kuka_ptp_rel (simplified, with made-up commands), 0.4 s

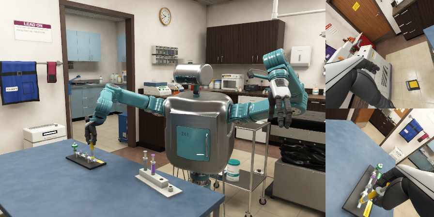R joints 131 46 -121 89 89 -113 145, 514 -406 131, 0 0 -100, -37 -93 0, 13, tips 11 33 124, 25 60 126, 6 62 125. L joints 134 60 -83 83 77 -100 38, 547 429 336, 0 0 -100, -94 -35 0, 96, tips 15 12 123, 21 -106 124, 4 -106 125. Torso joints 223. Base. Camera 1430 448 508, -88 -44 -17, -45 90 0

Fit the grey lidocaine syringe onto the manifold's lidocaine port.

R: PTP_REL {A1 6.56, A2 -2.09, A3 -1.93, A4 -2.64, A5 3.21, A6 -2.85, A7 -4.02}
R: GRIP(37.6)
R: SET_thumb({thumb_x 2.2, thumb_y -8.7, thumb_z 0.0})
R: SET_index({index_x -0.9, index_y 12.0, index_z -0.6})
R: SET_middle({middle_x 0.0, middle_y 8.9, middle_z -1.0})
L: PTP_REL {A1 -0.10, A2 0.13, A3 -0.03, A4 0.15, A5 0.01, A6 0.09, A7 0.05}
